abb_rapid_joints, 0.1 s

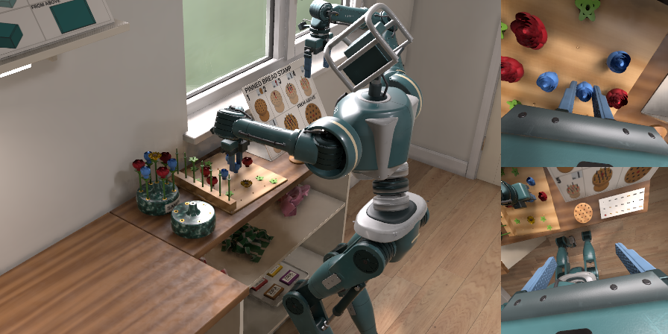R joints 134 42 -90 107 -49 107 -109, 331 -160 390, 0 0 -100, 0 -100 0, 110. L joints 95 17 -115 79 -79 68 -121, 510 71 37, -1 -1 -100, 0 -100 1, 29. Torso joints 357. Base. Camera -733 1637 1229, 52 -69 -51, -80 -61 1
T_ROB_R: MoveAbsJ [133.7,42.4,-90.3,107.4,-49.2,106.7,-108.8], vmax, fine, tool0;
T_ROB_R: g_MoveTo 110.0;
T_ROB_L: MoveAbsJ [95.5,17.3,-114.9,79.5,-79.4,68.0,-121.2], vmax, fine, tool0;
T_ROB_L: g_MoveTo 28.9;
Set_torso [357.4];
Set_base [0.0,0.0,0.0];

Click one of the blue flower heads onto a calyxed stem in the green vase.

T_ROB_R: MoveAbsJ [133.6,42.4,-90.4,107.5,-49.3,106.6,-108.8], vmax, fine, tool0;
T_ROB_L: MoveAbsJ [99.0,19.0,-114.2,81.1,-77.1,70.3,-122.1], vmax, fine, tool0;
T_ROB_L: g_MoveTo 1.1;
Set_base [-0.1,0.1,0.0];
